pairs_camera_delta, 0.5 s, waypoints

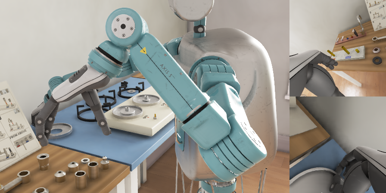R -438 147 1526, 9 95 30, -92 -4 39, 0, tips 18 37 105, 20 52 108, 6 43 72. L -132 70 680, 2 94 33, 97 -9 23, 96, tips 15 12 123, 21 -106 124, 4 -106 125. Base. Camera 628, -2 -95 -33

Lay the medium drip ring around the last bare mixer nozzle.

R: position x=+5 y=-13 z=-1 rotation rx=+0.0 ry=+0.0 rz=-0.2 grip=+1 thumb thumb_x=+1 thumb_y=+10 thumb_z=-5 index index_x=+1 index_y=-12 index_z=-7 middle middle_x=+0 middle_y=+0 middle_z=-5 | L: position x=+0 y=+0 z=+0 | base forward=+0 left=+0 turn_left=+0.0
